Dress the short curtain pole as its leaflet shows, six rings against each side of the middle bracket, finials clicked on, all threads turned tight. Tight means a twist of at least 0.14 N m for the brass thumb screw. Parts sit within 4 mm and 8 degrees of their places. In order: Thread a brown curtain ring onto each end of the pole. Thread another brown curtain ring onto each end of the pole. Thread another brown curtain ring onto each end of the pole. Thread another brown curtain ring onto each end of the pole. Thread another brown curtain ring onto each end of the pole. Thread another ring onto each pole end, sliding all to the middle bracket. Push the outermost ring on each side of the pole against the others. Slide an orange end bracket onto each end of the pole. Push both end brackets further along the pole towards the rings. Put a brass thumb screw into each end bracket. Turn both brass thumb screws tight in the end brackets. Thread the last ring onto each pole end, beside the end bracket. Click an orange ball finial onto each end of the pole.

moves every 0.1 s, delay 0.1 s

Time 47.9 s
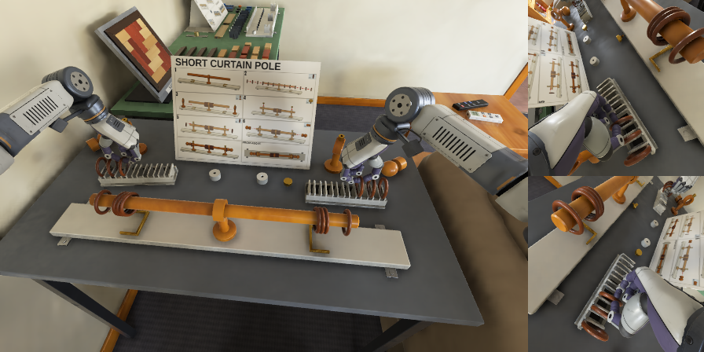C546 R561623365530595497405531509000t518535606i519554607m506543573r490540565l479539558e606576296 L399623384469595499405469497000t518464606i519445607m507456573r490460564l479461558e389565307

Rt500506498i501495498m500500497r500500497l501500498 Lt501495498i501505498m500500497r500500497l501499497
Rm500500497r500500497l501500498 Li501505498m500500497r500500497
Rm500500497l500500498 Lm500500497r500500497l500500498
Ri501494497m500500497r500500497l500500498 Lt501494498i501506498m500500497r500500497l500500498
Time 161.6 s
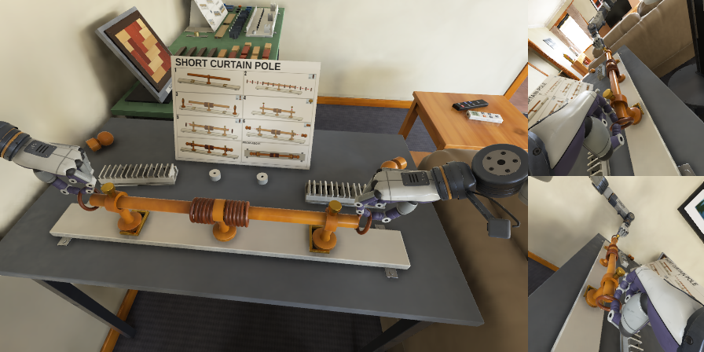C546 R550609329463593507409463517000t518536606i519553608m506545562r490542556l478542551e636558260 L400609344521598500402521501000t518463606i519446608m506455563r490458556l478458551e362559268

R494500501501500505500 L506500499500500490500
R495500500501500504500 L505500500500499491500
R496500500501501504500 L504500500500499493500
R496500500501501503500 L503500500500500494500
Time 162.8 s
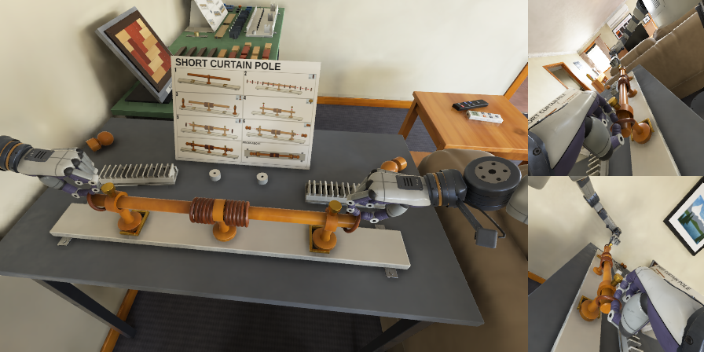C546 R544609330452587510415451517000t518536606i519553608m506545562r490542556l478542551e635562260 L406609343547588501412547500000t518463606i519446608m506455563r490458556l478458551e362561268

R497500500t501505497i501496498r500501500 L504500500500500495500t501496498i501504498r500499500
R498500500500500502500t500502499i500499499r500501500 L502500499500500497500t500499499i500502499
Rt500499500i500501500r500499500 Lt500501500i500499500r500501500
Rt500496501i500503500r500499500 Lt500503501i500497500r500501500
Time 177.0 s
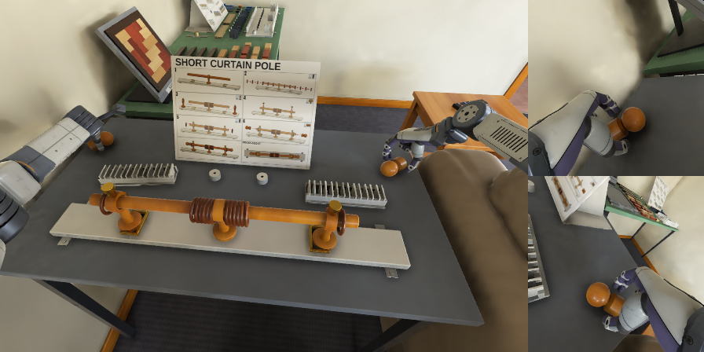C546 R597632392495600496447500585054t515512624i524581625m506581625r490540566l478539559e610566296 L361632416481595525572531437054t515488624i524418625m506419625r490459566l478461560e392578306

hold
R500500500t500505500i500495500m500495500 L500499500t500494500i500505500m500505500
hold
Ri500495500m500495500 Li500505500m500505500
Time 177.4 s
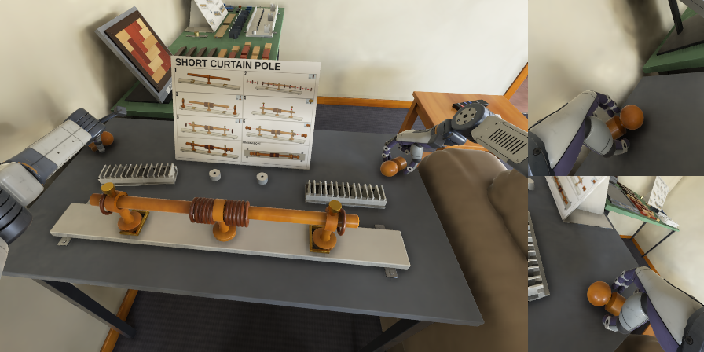C546 R597632393495600497447500585047t515515624i524578625m506578625r490540566l478539559e610567296 L361632416481595525572531437047t515484624i523422625m506423625r490459566l478461560e393578307

Rt500504500i500495500m500495500 Lt500496500i500505500m500505500
Rt500504500i500495500m500495500 Lt500496500i500505500m500505500
Rt500504500i500495500m500495500 Lt500496500i500505500m500505500
Rt500504500i500495500m500495500 Lt500496500i500505500m500505500
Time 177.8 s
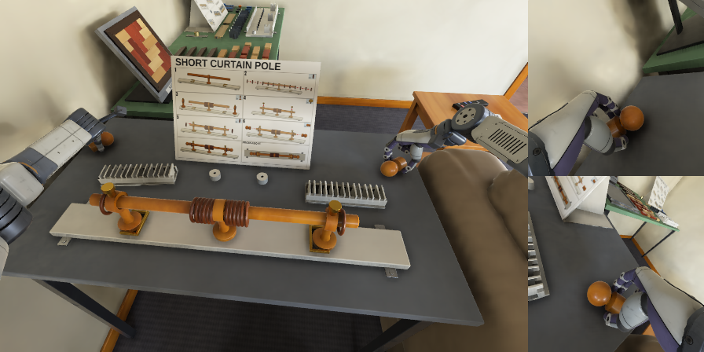C546 R597632392495600497447500585039t515519624i524573625m506573625r490540566l478539559e610567296 L361632416481595525572531437039t515481625i523427625m506427625r490459566l478461560e393578307

Rt500499500i500495500m501500500 Lt500501500i500505500m500500499
Rt500504499i500498499m500498499 Li500506500m500499500
Rt501514497i499495498m500495498r500500498l501500498 Lt500494499i500502499m500503499
Rt502523495i499492498m499490497r500500497 Lt501485497i499505498m500507498r500500498l501500498
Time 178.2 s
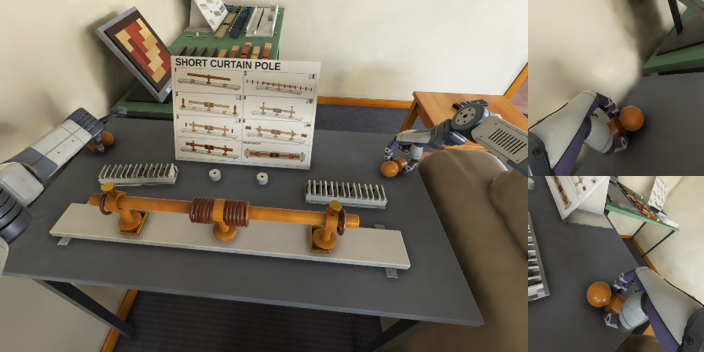C546 R597632392495600497447500585036t515520624i524570625m506571625r490541566l479539559e610567296 L361632416481595525572531437036t515481625i524433626m506428625r490459566l478461560e393578307

Rt501517497i499493499m500493498l501501497 Lt501485497m500508498r500500497
Ri499494499m500490497r500500497 Lt501485497i499506499m500508498l501500497
Ri499493499r500500497l501500498 Lt501485497i499506499m500509498r500500497l501500497
Rt500515497l500500498 Lt501484497i499507499r499500497
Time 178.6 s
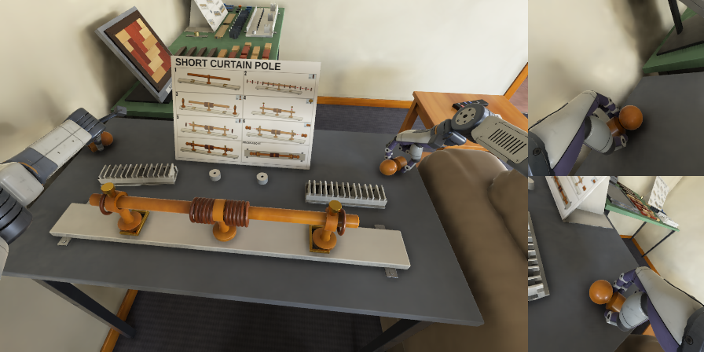C546 R597632392495600497447500585032t516522624i524568625m506571625r490541562l479540556e610567296 L361632416481595525572531437032t516478624i523433625m507429625r491460563l479461557e393578307

Rt500516496r500500497l500500498 Lm499510497l500500498
Rt500517496m500490497l500500498 Lt500483496i500507498r500500497l500500498
Rr500501497l500501498 Ll500500498
R497495499t501518496i499493498m500489497l500501498 L504492498t501482496i499507498m500510497r500499497l500499498e493493498
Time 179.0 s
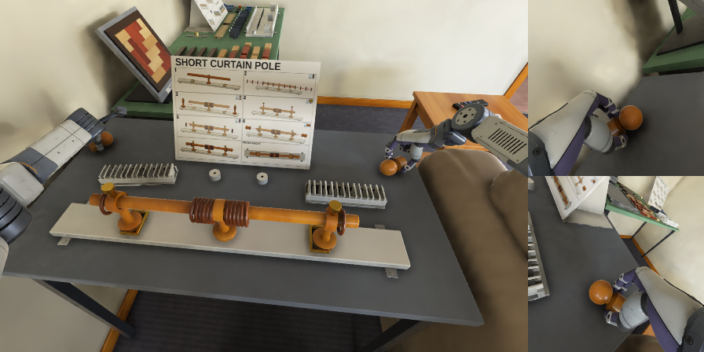C546 R597632392495600497447500585032t515522624i524568625m506571625r490541559l479540553e610567296 L361632416481595525572531437032t515478624i524434625m506429625r490460559l479461554e393578307

R493487498r499501498l500501498 L511477494i499507498l500499498
R488476496t501519495r499501498 L518461490t501484496i499506498m500509497r500499498
R485469495i499493498m500489496l500501499 L522452486499501500500t501483496m500510497r500499498l500499499
R482465494t501520495r500501499 L524451483497506500500t501481495i499507498m500511496l500499499
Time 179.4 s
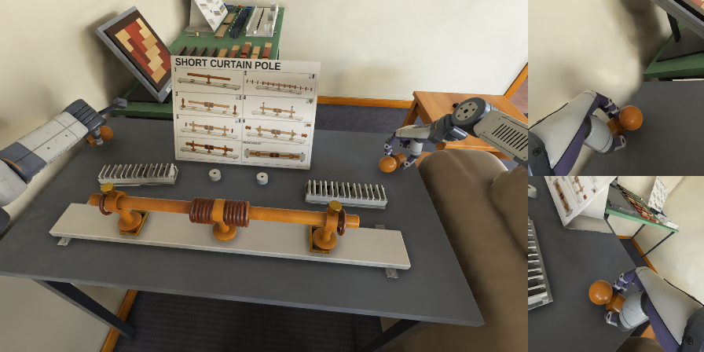C546 R594627391495600497447500585032t515522624i524568625m506571625r490542557l478541551e612564295 L366623414481595525572531437032t515478624i523434625m506429625r490459557l479460552e388575304

R482465494i499492498m500488496r500501499e510478492 L523458479494514501500t501478494i499508498m500512496r499499499
R481466491500497499500t501521495e509478494 L521467476491522501500t501477494i499509498r499499499l500499499
R480468487499493498500t501521494e507479494 L518475473489528500500
R478472482499488497500t501522494 L515482472487531500500
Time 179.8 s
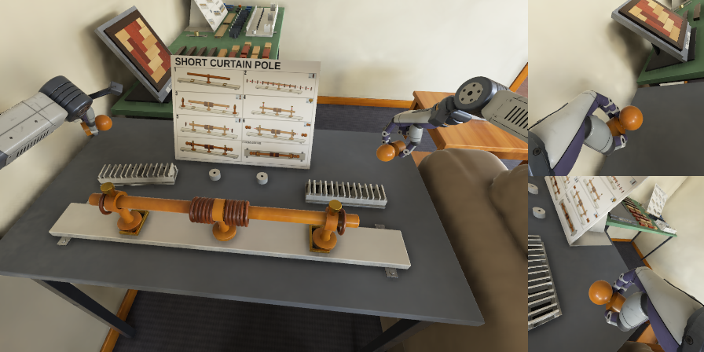C546 R586612388496600497444501583032t515522624i524568625m507571625r490543556l478542551e617554291 L375607404485597520553525419031t515478624i523434625m507429625r490458556l478458551e376567293

R479477478498483496500 L514488472487533500500
R479482475498480495500 L513491473487534501500
R481487473498478495500 L513491473487534501500
R482490473498477495500 L512492474487533501500
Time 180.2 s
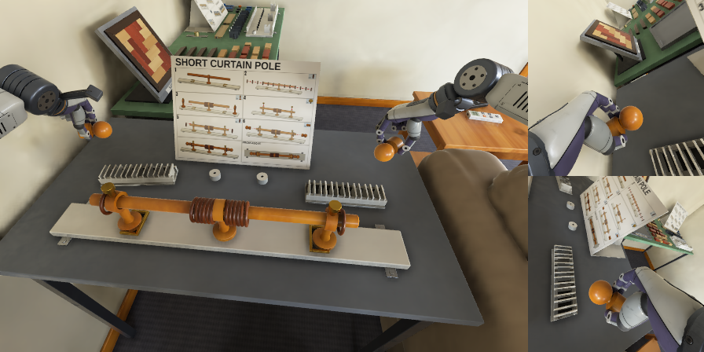C546 R580605380503600495428506569032t515523624i524568625m507571625r490543556l478542551e618551290 L380604394489599510519512403031t515478624i523434625m507429625r490458556l478458551e371563286

R483491472498477495500 L513492474486534500500
R483492473498477494500e500491500 L513493474486534500500
R483492473498477494500 L513492474487534500500
R483493473498477494500 L511493474488534501500
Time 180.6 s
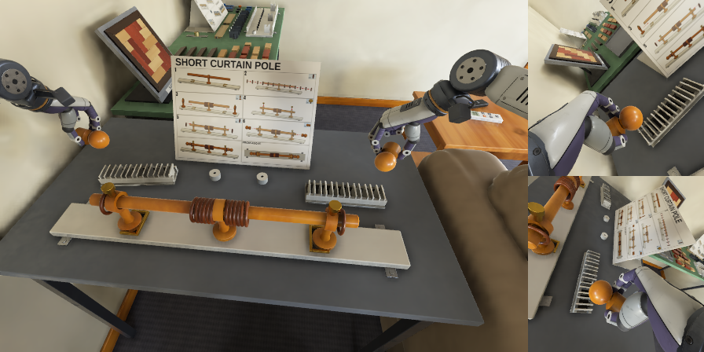C546 R573601368513599495410514541032t515523624i524568625m507571625r490543556l478542551e619548288 L385601383489599495471492405031t515478624i523434625m507429625r490458556l478458551e368560283

R484493473498478495500 L510494475489534502500e501493503
R486494474499478495500 L509497476490534504500e502495504
R488496475499477495500 L508497478492534504500
R489498476500477494500 L507499478493535505500
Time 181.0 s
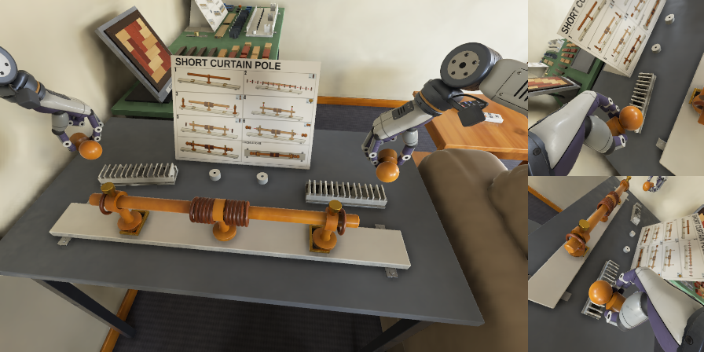C546 R567599358521598499403521512032t515523624i524568625m507571625r490543556l478542551e619546288 L389599373481598489434479428031t515478624i523434625m507429625r490458556l478458551e369559284

R491499477500478494500 L505500479495535505500
R492499478501478494500 L503501479496535505500
R494501478501477494500e501495498 L502502480497535505500
R495502479501477495500e501494498 L501503480498535506500t502478494m499513496r500499500
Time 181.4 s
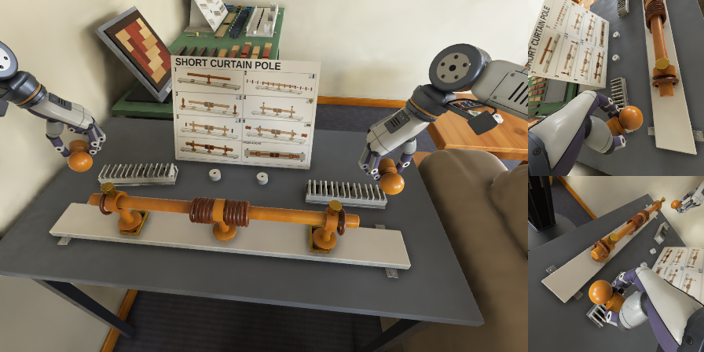C546 R565599351528596507405528488032t515523624i524568625m507571625r490543556l478542551e620546287 L390599366471596494412471461031t515478624i523434625m507429625r490458556l478458551e369559284

R496503480501477495500 L501503481498535506500
R497503480502478495500 L500503481499534506500
R498504480502478495500 L499504481499534506500
R498504480502478495500 L498504481500534506500
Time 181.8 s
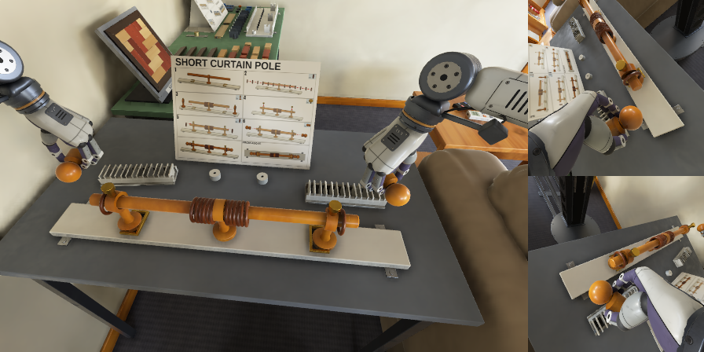C546 R564600344530594518415535461032t515523624i524568625m507571625r490543556l478542551e620544287 L390600359464593508407464504031t515478624i523434625m506429625r490457556l478458551e368559283

R498504481502478495500 L499504482500533505500
R498504483503479495500 L499504484500532505500
R497505483503479495500 L499505484500533505500
R496507483503478495500e501497498 L500506484501534505500
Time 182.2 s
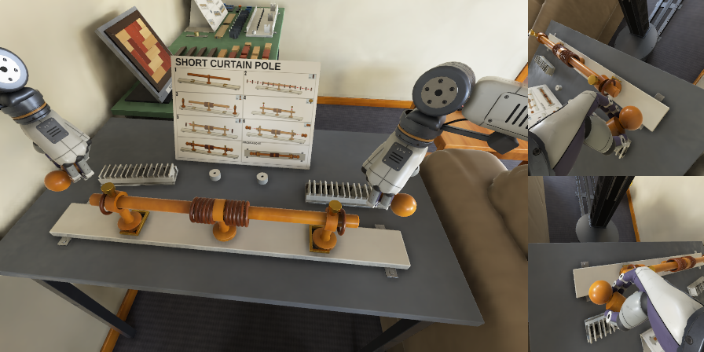C546 R563602337529590532434543438032t515523624i524568625m507571625r490543556l478542551e622545285 L389602353465590527423456547031t515478624i523434625m506429625r490457556l478458551e366559279

R496508484503478496500 L501508484502533504500e493494486
R496508486503479496500 L502509485502532504500
R495509487503480497500 L502508487503531503500
R494510489503480497500 L503509489503530503500
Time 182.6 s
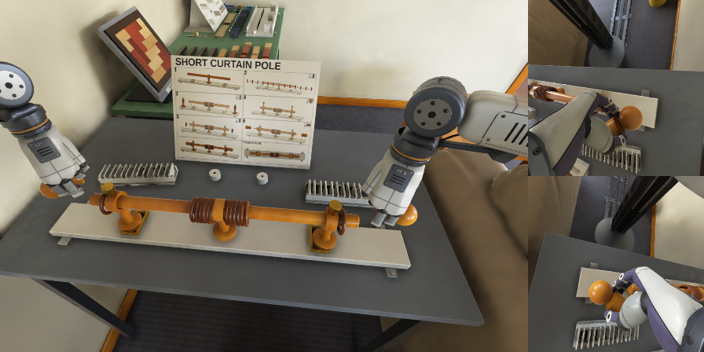C546 R561605331523587543457549424032t515523624i524568625m507571625r490543556l478542551e622544284 L390605348475587543452451573031t515478624i523434625m506429625r490457556l478458551e364557274

R493511490504480498500 L503510490503530502500
R493511491504481498500 L504511490503529502500
R493512492504481498500 L504512491504529502500
R493511493504483499500 L505511491504528501500
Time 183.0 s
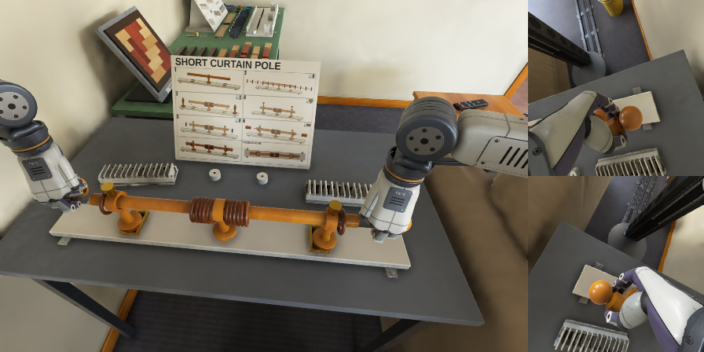C546 R558608328514584552476554419032t515523624i524568625m507571625r490543556l478542551e622546284 L392608345490585552481447582031t515478624i523434625m506429625r490457556l478458551e362557270

R493510494503485499500 L505510493504526501500
R496507496502490499500 L503508494503519501500
R498504498 L501504497501510501500
hold
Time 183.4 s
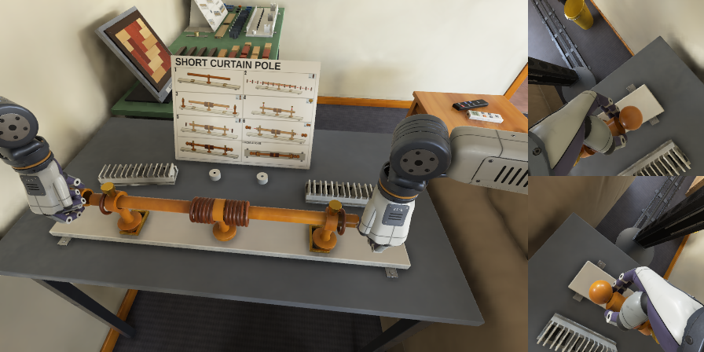C546 R556612327506582557491557418032t515523624i524568625m507571625r490543556l478542551e622547285 L394612342505582557507443582031t515478624i523434625m506429625r490457556l478458551e361556265

R500500500500500500500
hold
hold
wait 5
R497499501500499499500 L503500500501500501500i500508498m499513495
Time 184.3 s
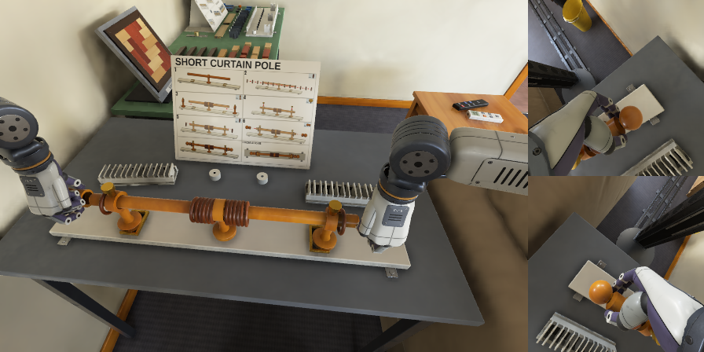C546 R556612327506582557492557418032t515523624i524568625m507571625r490543556l478542551e622548284 L394612342505582557508443582031t515478624i523434625m506429625r490457556l478458551e361556264

R495499501500498497500 L505499500501500502500
R492499502500497497500 L507499499
R492500502500498497500 L507500499t500485497i499504499m500510497
R491500501 L508500499500500501500
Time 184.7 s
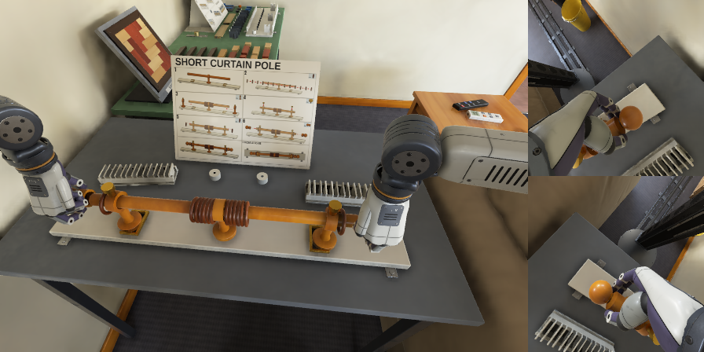C546 R554611327507582557496557418032t515523624i524568625m507571625r490543556l478542551e620547287 L396611342504582557509443581031t515478624i524434625m506430625r490457556l478458551e361556265

R491500501t500521494m499487495r500501500 L508500499
R491500501e492496508 L508500499
R491499501 L508500500t501483496i500505499m499511496
L505500500t501482496
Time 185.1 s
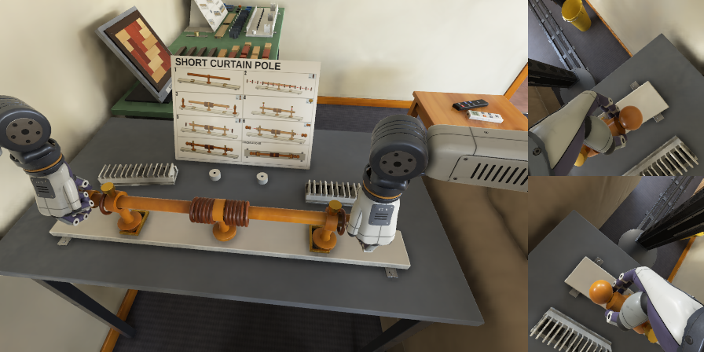C546 R550612327508582557497557418032t514523624i524568625m506572625r490543556l478542551e617546291 L399612342503582557509443581032t515478624i524434625m506429625r490457556l478458551e361557267

Lt502480495i499507498m499513495
R499499500 Lt502478494i499508498m500514495
Lt501485497i499505499m500511497
L500499500t501483496i499506499m500512496
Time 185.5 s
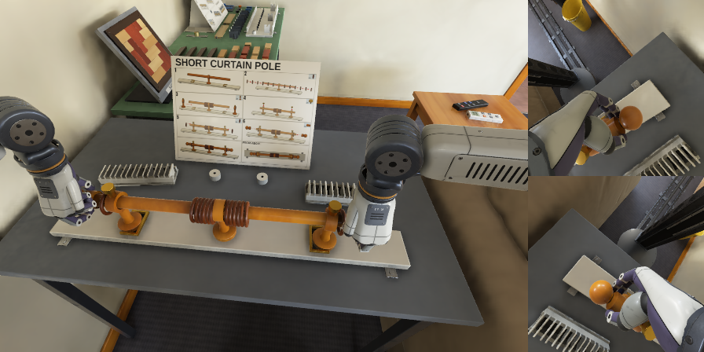C546 R549612328508582557497557418032t514523624i524568625m506572625r490543556l478542551e616546291 L400612342503582557509443581031t515478624i524434625m506429625r490457556l478458551e361557267

Lt501480495i499507498m499513495
Lt501485497i500505499m499511496
Lt501483496i499506498m499512495
Rt502520495m500485495 Lt502480495i499507498m500513495
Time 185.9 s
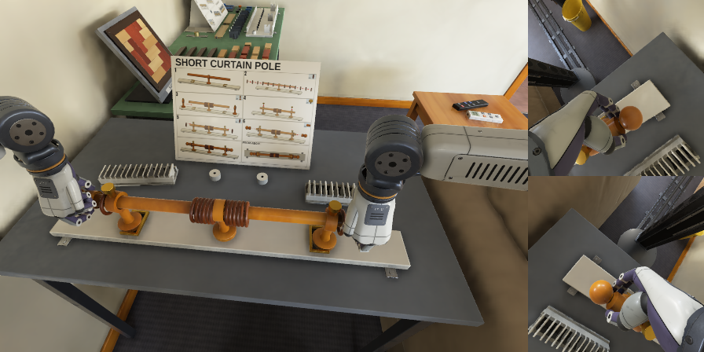C546 R549612327508582557497557418032t514523624i524568625m506572625r490543556l478542551e616546291 L400612342503582557509443581032t515478624i524434625m506429625r490457556l478458551e362557267

R498499500t504531489i498486496m500480492 L501500500t503468489i498513496m499519492l501500501
R496499500t505540484i497481494m499476490 L504500499t505459483i498518494m499524490
R494500501t505540483m499476489 L506500499t505458482m499524489
R493500501t505541482i497479493m498474488 L507500499t504460484i498518494m500524490
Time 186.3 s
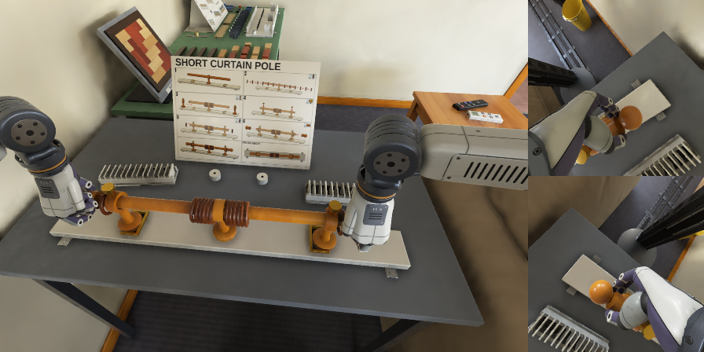C546 R549612328508582557496557418030t514524624i524567625m506572625r490543556l478542551e616546292 L400612342503582557509443581030t515477624i523434625m505429625r490457556l478458551e362557267

R493500501 L507500499t503468489i498514496m500520492r500500499l500500499
R493500500 L507500499t502469489i498513496
R491500500500500501500 L508500499t503465487i498515495m498522491
R489500501 L510500499t503461484i497518494m498524490
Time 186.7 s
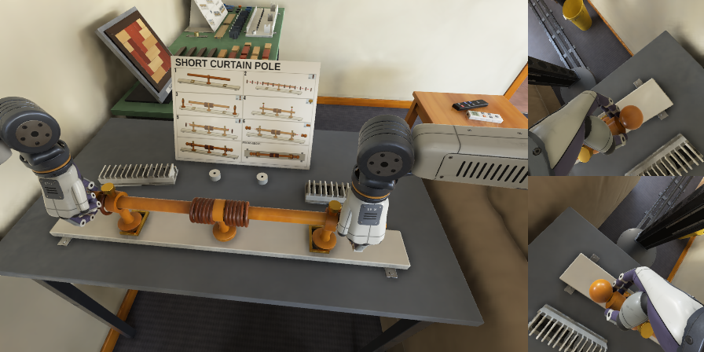C546 R547612328508582557497557418030t517524624i525568625m505571625r490543556l478542551e614546293 L402612341502582557509443581030t517477624i524434625m507429625r490457555l478458550e362557268

R489500501 L510500499t502457481i497520493m499525489
Rt503542481m501476490 Lt503456480i496520492m499523490
L509499499
hold
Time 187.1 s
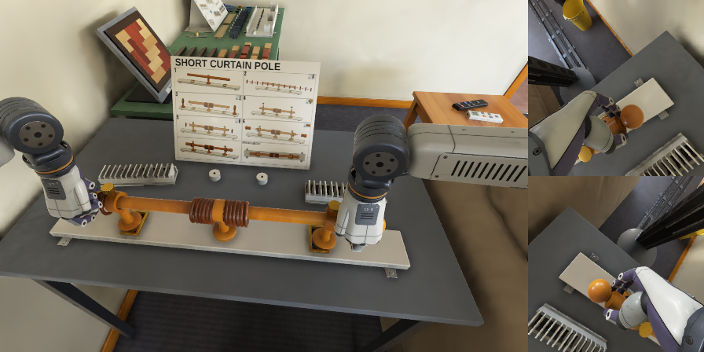C546 R546612328509582557497557418030t518524624i527568625m507571625r490543556l478542551e613547294 L402612341502582557510443581030t518476624i525434625m506429625r490457555l478458550e362557269

hold
hold
R496500500 L506500499
R500500500 L502500499
R504500499 L499500499
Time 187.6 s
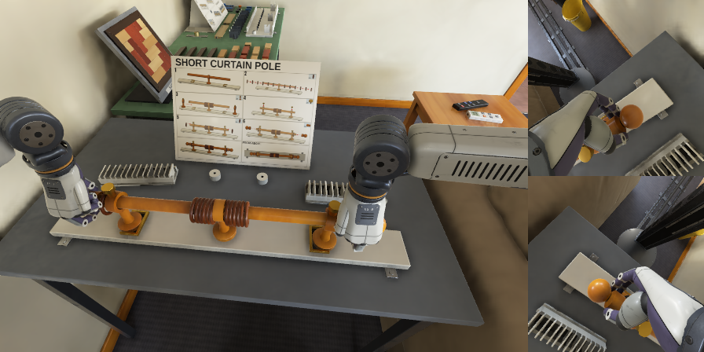C546 R546612328508582557497557418030t518524624i527568625m508571625r490543556l478542551e614547294 L402612341502582557510443581030t517476624i524434625m505429625r490457555l478458550e362557268

R506500499 L497499500
R505500499 L497499500
Rt506542481
hold
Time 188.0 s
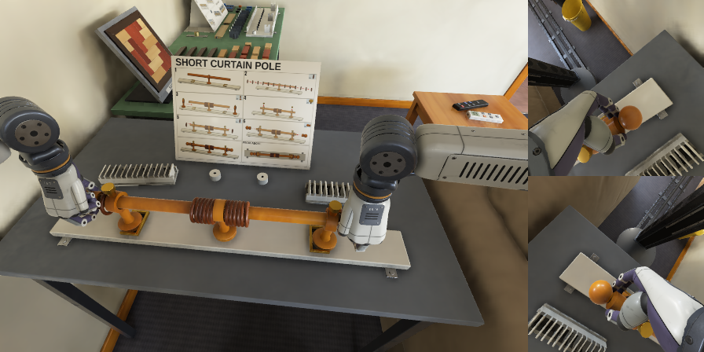C546 R547612328507582557496558418030t514524624i525567625m507572626r490543556l478542551e615547292 L402612342504582557510443581030t514476624i523434625m504429625r490457555l478458550e362557268

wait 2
R502500499t504523493i498490497m499487496 L500500499t503476493i499510497m501513496
R501500499t500501500i500499500m500499500 L501500499t501500500i500501500m500501500
Rt500498500i500502500m500502500 Lt500502500i500498500m500498500
R501499498t500496500i500504500m501504500 L500498498t500503500i500496500m499496500
R502489492t500490499i500510499m500510499r500499502l500499501 L498488492t500510499i500489500m500490499r500501502l500501501
R503477484t501485499i500518499m499515499r500500504l500499503 L495476485t501515499i500481500m501485500r500502506l501502505
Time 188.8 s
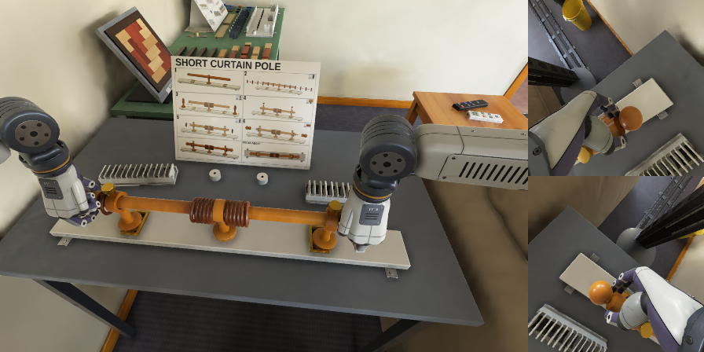C546 R547612328507582557496557418036t514521624i525569625m507574626r490543556l478542551e615547293 L402612341503582557509443581036t514480624i523432625m504427626r490457555l478458550e362557268

R505464478t501489500i499512500m499508500r500499504l500499503 L491464479t501511500i500486500m502491500r500501504l500502504
R507457476t501496501m499502500l501498505e511478484 L488457478t500504500i501493500m502498500r500503504l501502506
R510453479r500497504l500500503e511476482 L486453482t500498501i501500501r500501505
R511453484t500502500m500498500r500498504l500501503e510477482 L486453487i500501500l501500504
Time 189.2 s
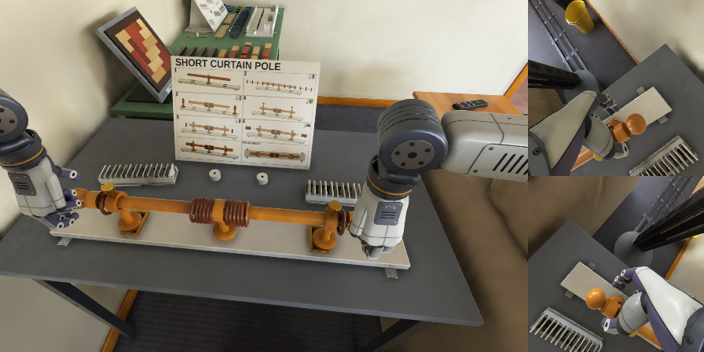C546 R549598319507582557496558418061t515508624i524584625m506585625r490542560l478539556e620539286 L398598334503582558509442581062t515492624i523416625m506416625r490460561l478461556e360552259

R511457487r500499504l500500502e509481483 L486457490t500498500i500501500l500500502
R510464490r500500502l500500502 L488464492r500500502l500500502
R506477493r500500502 L492477495
Rl501500501
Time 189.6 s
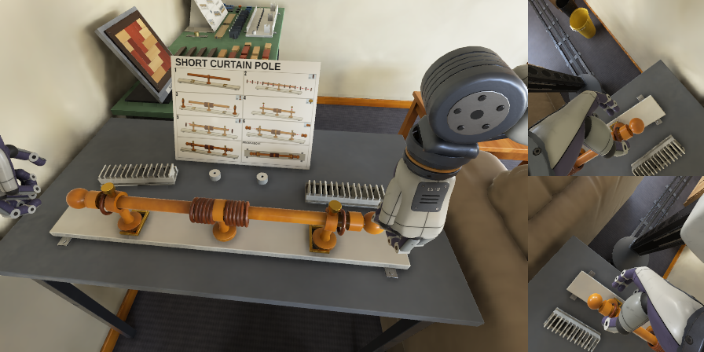C546 R553583315507582557496558418059t515510624i524584625m507583625r490540565l478540558e622534281 L394583330504582557509443581058t515490624i524417625m506417625r490460565l478461559e359551257

hold
hold
Rl500499501
hold
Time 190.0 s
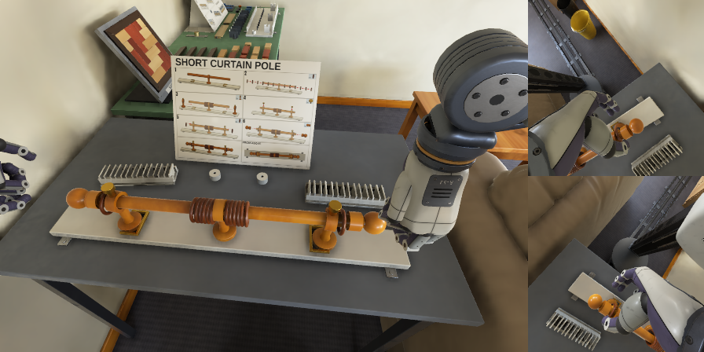C546 R554581314507582557496557418059t515510624i524584625m507583625r490540566l479540559e622533281 L393581329503582557509443581058t515490624i524417625m506417625r490460566l478461560e359551257

hold
hold
L500500500
hold
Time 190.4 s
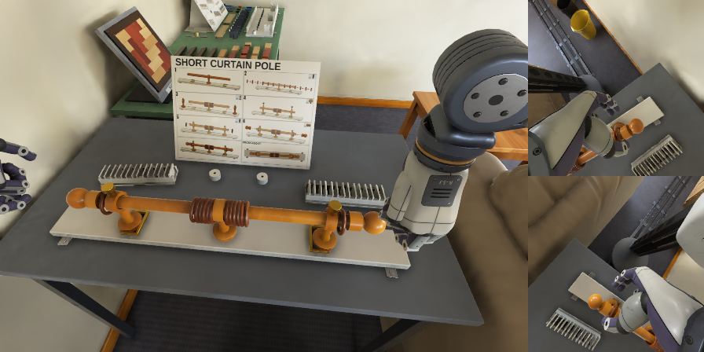C546 R554581314507582557496557418059t515510624i524584625m507583625r490540566l478539560e622533281 L393581329503582557509443581058t515490624i524417625m506417625r490460566l478461560e359551257

hold
hold
hold
hold
